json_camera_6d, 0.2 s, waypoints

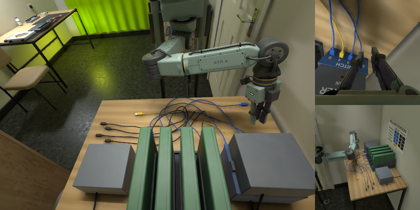R 368 49 554, 20 82 53, 94 -32 15, 21. Camera 592, -11 -66 -74
{"arm": {"position": [0.368, 0.049, 0.554], "rotation": [-0.294, -0.470, 0.832, 0.935, -0.321, 0.149], "gripper": 0.021}}

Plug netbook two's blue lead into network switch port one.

{"arm": {"position": [0.375, 0.025, 0.575], "rotation": [-0.498, -0.389, 0.775, 0.831, -0.470, 0.298], "gripper": 0.021}}
